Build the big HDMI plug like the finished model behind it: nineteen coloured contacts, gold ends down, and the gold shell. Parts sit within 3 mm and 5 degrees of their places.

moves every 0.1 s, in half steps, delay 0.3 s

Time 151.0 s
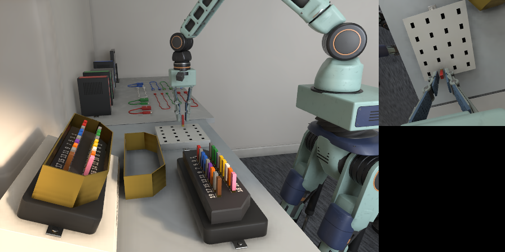C518 R490582531499600500402499480020e547452500

hold
hold
R500490500
R500474500
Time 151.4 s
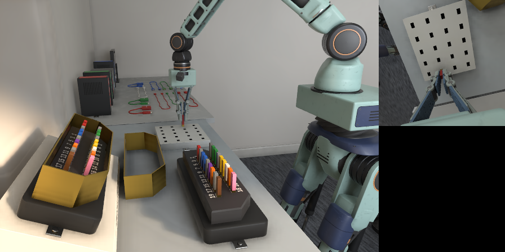C518 R490582531499600500402499480007e547452500

R500452500
R500432500
R501424484
R504426453
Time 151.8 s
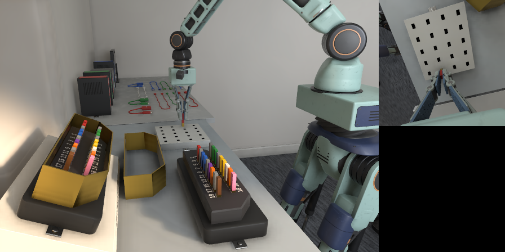C518 R490581531499600500402499480007e548451500

R508442422
R511468402
R511490394
R511500389e518484449
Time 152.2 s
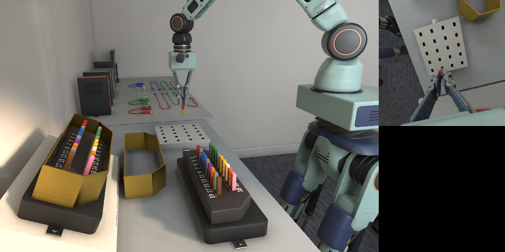C518 R490564526499600500402499480007e555443496

R510500391e515488450
R511500389
R511500389
R513500390
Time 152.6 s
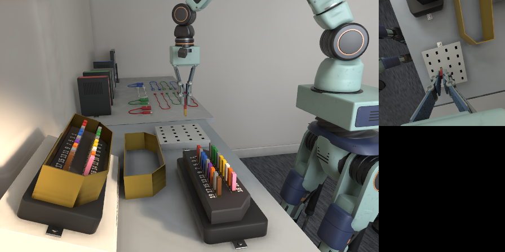C518 R493560504499600500402499480007e561437485

R511500389
R511500394
R510500393
R511500389
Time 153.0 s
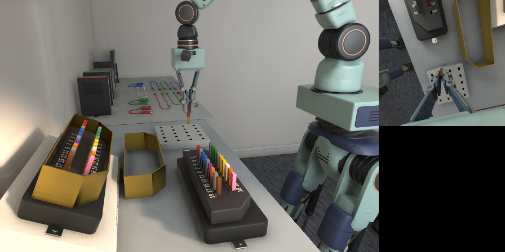C518 R496560482499600500402499480007e565435475

R511502394
R511504394
R508512410e498512457
R507522432
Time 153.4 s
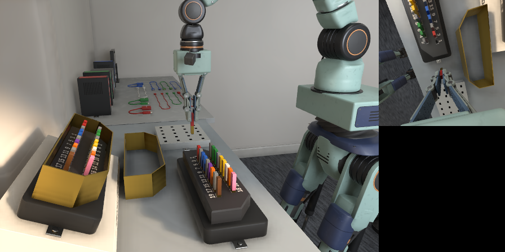C518 R499560455499600500402499480007e566435467

R505528461
R500522487
R501514498
hold
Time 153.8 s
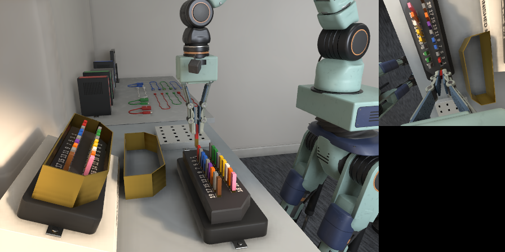C518 R501562437500600500402500480007e566438458

hold
hold
R500506500
R500514500
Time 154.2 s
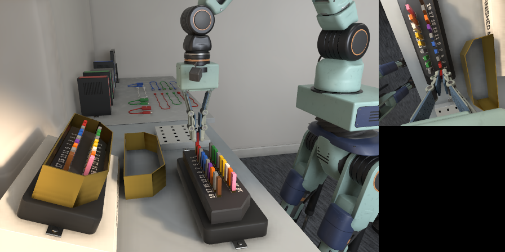C518 R501566434499600499402499480007e564439457

R500526500
R500534500
R500530500
R500518500500500500513
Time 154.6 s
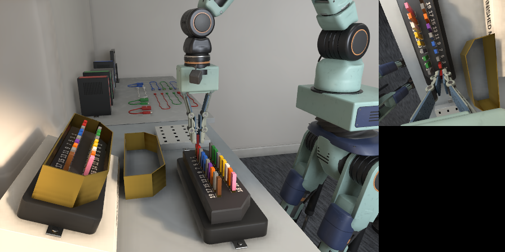C518 R501568434499600499402499480007e564439456

hold
hold
hold
hold
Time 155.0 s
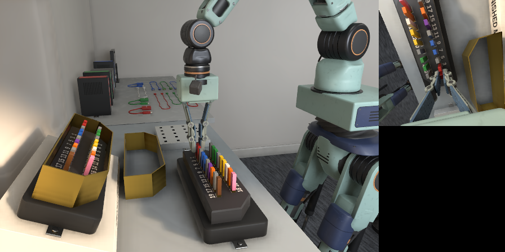C518 R501574434500600500402500480014e561442455

hold
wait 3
R500486500
R500468500
R497444501
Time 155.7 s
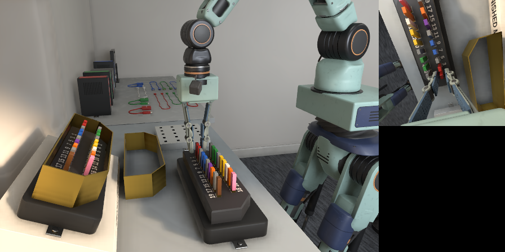C518 R501574434499600499402499480020e561442455

R492432506500500500508
R464436524
R435452541
R416478551
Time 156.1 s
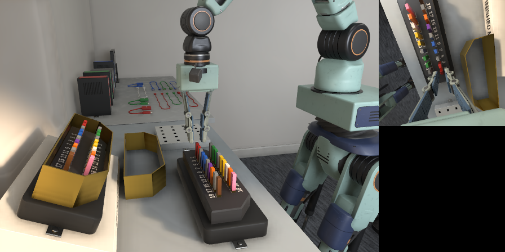C518 R501565434499600499402499480020e564439457

R413500555
R421528551
R435552541
R462562523e459540496
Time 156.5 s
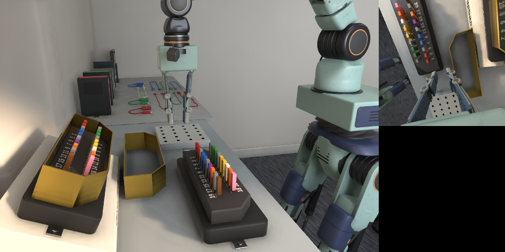C518 R486556443500600499402500480028e561440461

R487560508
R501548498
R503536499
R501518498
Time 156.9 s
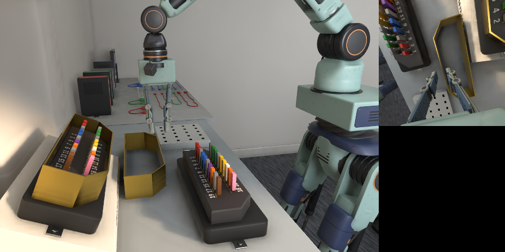C518 R475567450500600499402500480028e549450463

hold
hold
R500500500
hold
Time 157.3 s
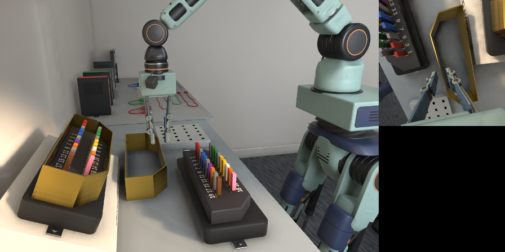C518 R475573450500600499402499480028e546453462

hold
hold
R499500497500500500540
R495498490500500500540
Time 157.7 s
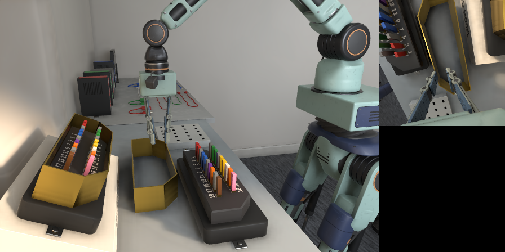C518 R475573450499600499402499480028e546453462

R491498478500500500540
R485500463500500500540
R480502455500500500540
R481506457500500500540
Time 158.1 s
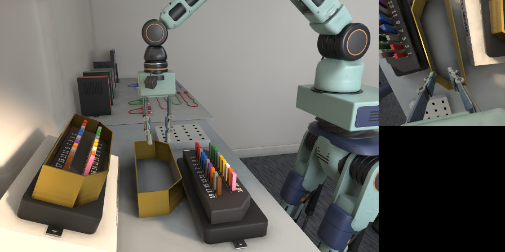C518 R474573449499600499402499480045e546453461

R485510465500500500540
R490516480500500500532
R496522492
R499516497
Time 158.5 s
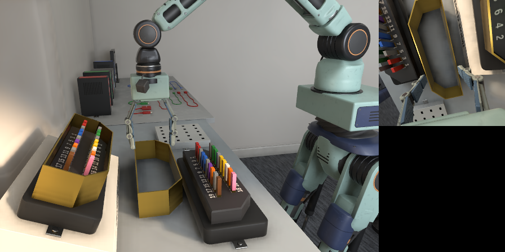C518 R470574439500600500402500480101e544457457

hold
hold
hold
R507502486
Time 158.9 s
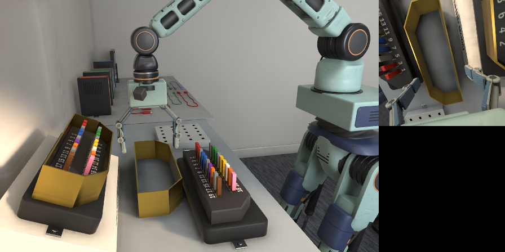C518 R470577438500600500402500480126e542461455

R513508469
R517518457
R516530459
R511538474
R505540493500500500471
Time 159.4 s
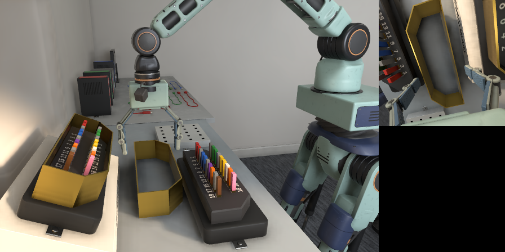C518 R471578434500600499402500480126e543461454

R500526500
hold
hold
hold
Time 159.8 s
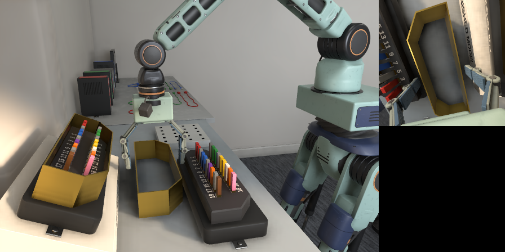C518 R473586428500600500402500480124e542464450

hold
R500496500
R500486500
R499472502
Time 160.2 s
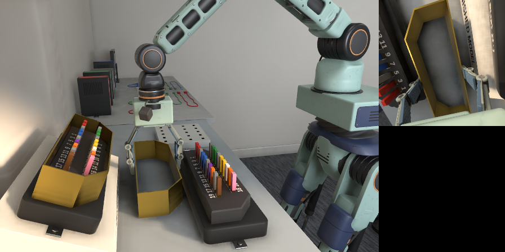C518 R474587428500600500402500480104e541465450

R499450502
R500428500
R508416494e534456501
R518412489e540452499
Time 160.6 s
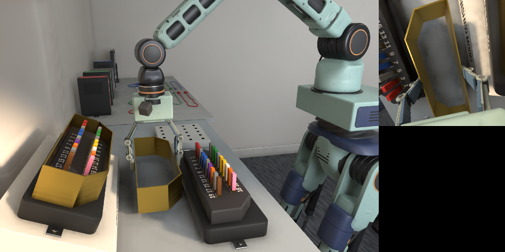C518 R473584428500600500402499480104e542463451

R541418478500500500500e551446499
R564432469
R587454458
R597474451
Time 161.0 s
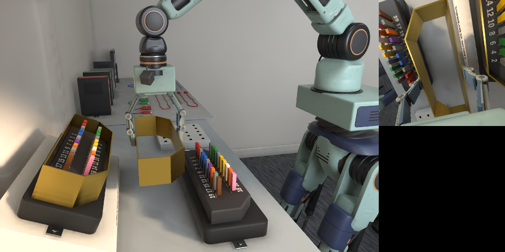C518 R476565427499600499402499480104e549454452

R597490451
R590498455
R574502464
R553504474
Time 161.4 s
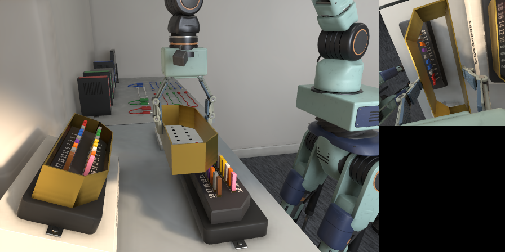C518 R496556418498600499402498480104e563442451

R530510487
R510518495
R501528498
R498534499
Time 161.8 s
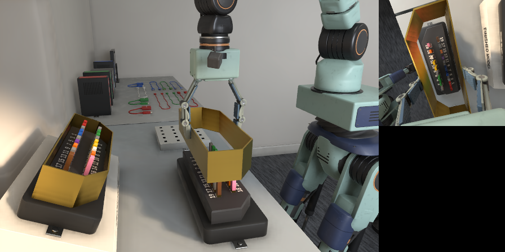C518 R511557411499600499402499480104e572437450

R500534500
R499530502
R499522502
R500514500
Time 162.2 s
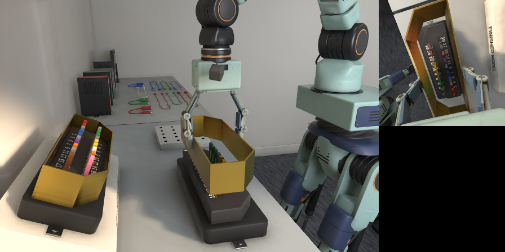C518 R511563410500600499402499480104e570439448

hold
hold
R500500500
R500500500
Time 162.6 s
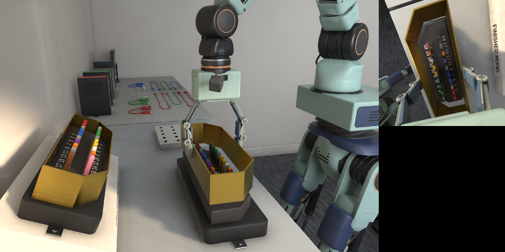C518 R511568411500600499402499480104e568441447

hold
R501504498
R501512496501500498500
R501516496
R500518500
R500520500
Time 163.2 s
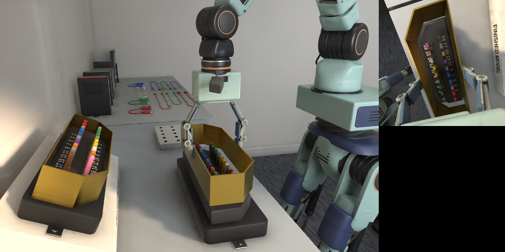C518 R511568410500600499402499480104e568441446

R500524500
R500526500
R500526500
R500520500
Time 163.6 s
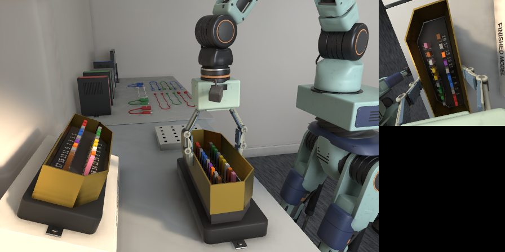C518 R511573410500600500402500480104e565443445

R500514500
R500506500
hold
hold
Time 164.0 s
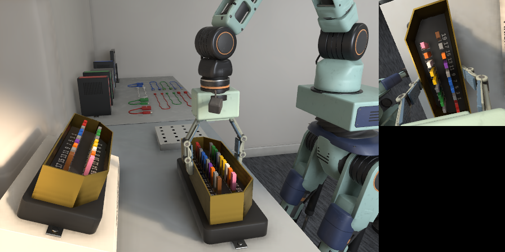C518 R511578410500600500402500480104e563446443

R500502500500500500518
hold
hold
hold
R500496500e506498496
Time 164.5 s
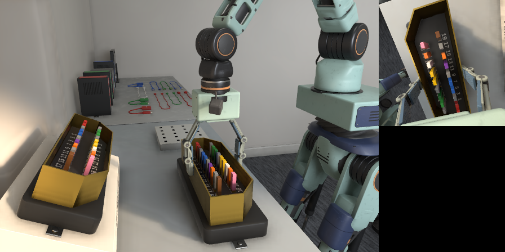C518 R511578410500600500402500480105e563446443

R500478500e513490500
R500456500e519480511
R500428500e531468521
R504410501e540462526
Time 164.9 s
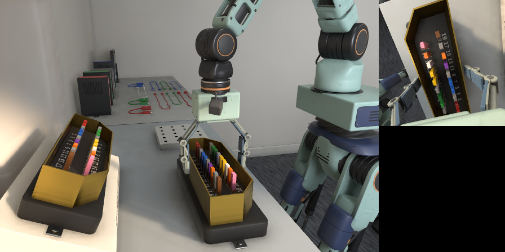C518 R511579410500600500402500480122e563446443

R516400503e548458532
R530404506e552458533
R544416509
R552430510
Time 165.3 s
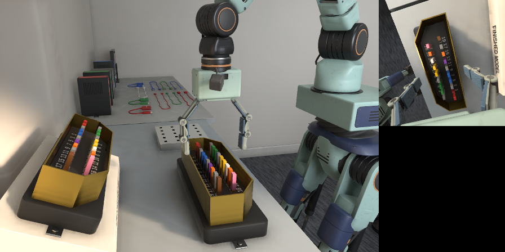C518 R511564410500600499402499480122e570439447

R546452508
R532470505
R516488501
hold
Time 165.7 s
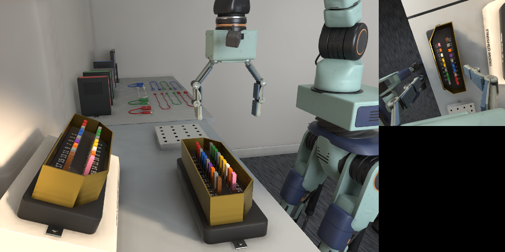C518 R520545412499600499402499480122e582430455

R500502500
hold
hold
hold
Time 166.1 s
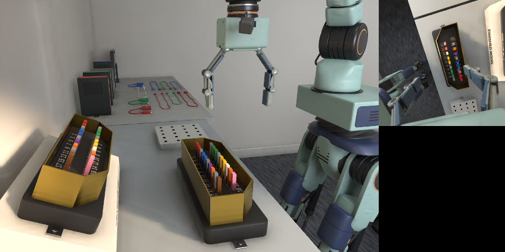C518 R524541413500600499402499480122e586428458

hold
hold
hold
hold
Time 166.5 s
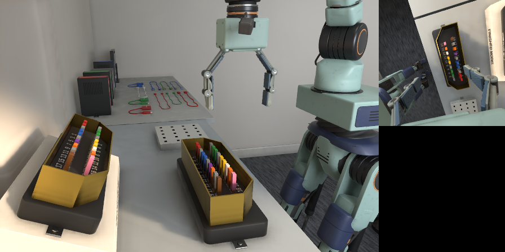C518 R524541413500600500402500480122e586428458

hold
hold
hold
hold
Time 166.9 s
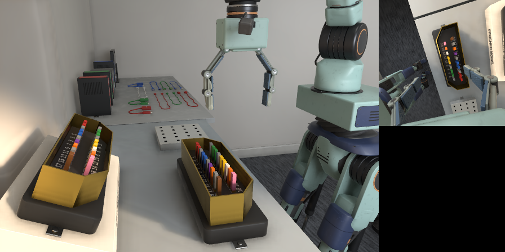C518 R524541413500600500402500480122e586428458

done
